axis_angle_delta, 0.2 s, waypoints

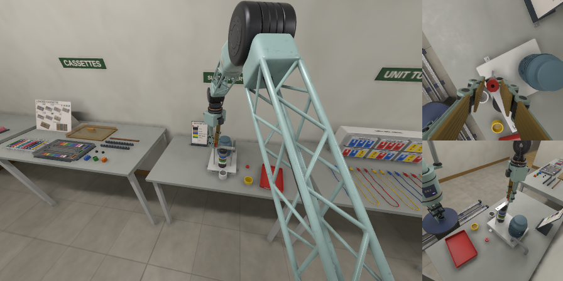R 858 331 246, 0 0 -100, 82 -57 0, 38. Camera 66 224 834, 80 13 -58, 16 -99 0

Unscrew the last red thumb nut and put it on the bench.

position: 0.0 0.0 -0.1; rotation: 0.00 0.00 -1.00 21.0
